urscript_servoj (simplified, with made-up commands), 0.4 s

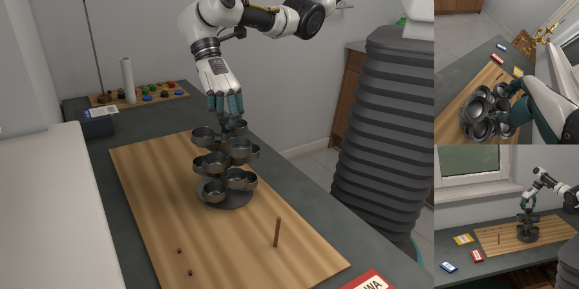R joints 55 21 48 48 -94 -71, 605 -336 1006, 0 0 -100, 47 89 0, 36, tips 15 21 124, 24 72 126, 6 73 125, -10 40 66, -22 39 59. Torso joints 446. Base. Camera 1136 -1 1320, -71 -48 -52, -56 83 0
servoj([0.9678, 0.3672, 0.8420, 0.8358, -1.6423, -1.2310])
rq_move(158)
set_thumb([0.015, 0.021, 0.124])
set_index([0.024, 0.072, 0.126])
set_middle([0.006, 0.073, 0.125])
set_ring([-0.010, 0.040, 0.066])
set_little([-0.022, 0.039, 0.059])
set_torso([0.446])
set_base([0.000, 0.000, 0.0000])

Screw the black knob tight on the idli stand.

servoj([0.8411, 0.3782, 1.0573, 0.8164, -1.5700, -0.9624])
rq_move(193)
set_thumb([0.015, 0.032, 0.122])
set_index([0.023, 0.064, 0.124])
set_middle([0.006, 0.067, 0.124])
set_ring([-0.010, 0.040, 0.065])
set_little([-0.021, 0.039, 0.059])
set_base([0.000, 0.000, -0.0002])
